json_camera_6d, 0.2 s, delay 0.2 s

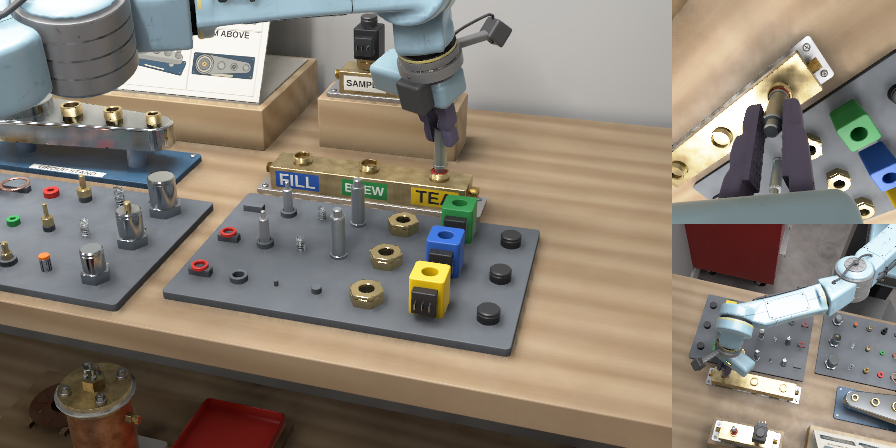R 124 -103 1001, 25 72 65, 71 32 -63, 14. Camera 496, -3 -87 -49
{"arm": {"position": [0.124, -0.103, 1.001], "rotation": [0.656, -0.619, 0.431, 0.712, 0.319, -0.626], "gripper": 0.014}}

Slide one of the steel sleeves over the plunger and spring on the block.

{"arm": {"position": [0.125, -0.094, 1.006], "rotation": [0.656, -0.620, 0.430, 0.712, 0.318, -0.626], "gripper": 0.009}}
